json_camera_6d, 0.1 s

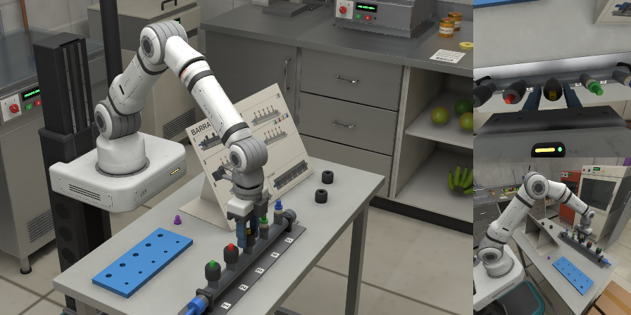R 27 191 1578, 0 89 46, 54 -39 74, 44. Camera 987, -1 -89 -46
{"arm": {"position": [0.027, 0.191, 1.578], "rotation": [-0.840, -0.248, 0.483, 0.542, -0.392, 0.743], "gripper": 0.044}}

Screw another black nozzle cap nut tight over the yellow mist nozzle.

{"arm": {"position": [0.028, 0.192, 1.579], "rotation": [-0.996, -0.038, 0.077, 0.086, -0.461, 0.883], "gripper": 0.044}}
